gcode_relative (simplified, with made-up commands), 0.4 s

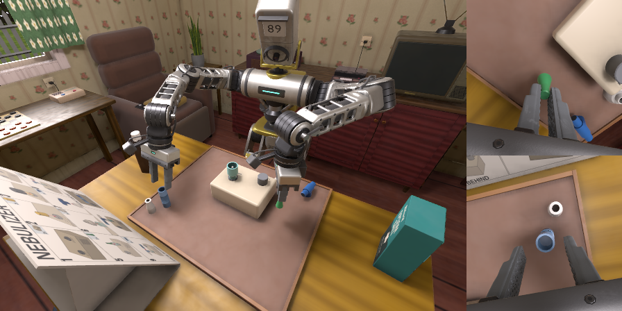R 649 -137 117, 26 -2 -97, -6 -100 0, 48. L 543 208 132, 0 0 -100, -90 -44 0, 11. Base. Camera 951 299 584, -68 -40 -62, -49 87 -3

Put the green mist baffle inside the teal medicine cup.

T2 G91 G1 X-17.4 Y-74.6 Z47.2 A0.1 B-0.1 C0.2 S0.0
